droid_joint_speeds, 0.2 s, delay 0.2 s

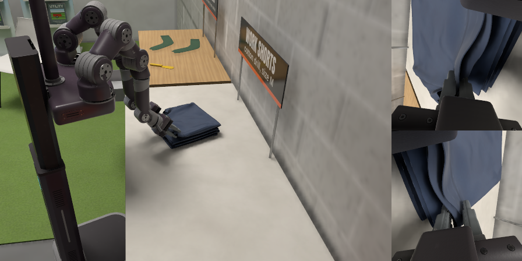R joints -29 54 77 51 -152 51 92, 446 -70 878, 75 0 -66, 66 0 75, 23. L joints -29 51 87 38 -149 46 88, 449 67 877, 75 0 -66, -66 0 -75, 9. Torso joints 913. Base. Camera -233 -1406 1857, 43 72 -54, 87 -50 2

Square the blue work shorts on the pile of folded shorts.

[0.02, -0.04, 0.13, -0.19, 0.04, -0.08, -0.07, 0.68, 0.02, -0.05, -0.02, 0.03, 0.00, -0.07, -0.04, 0.69, 0.005, 0.000, 0.000, 0.00]
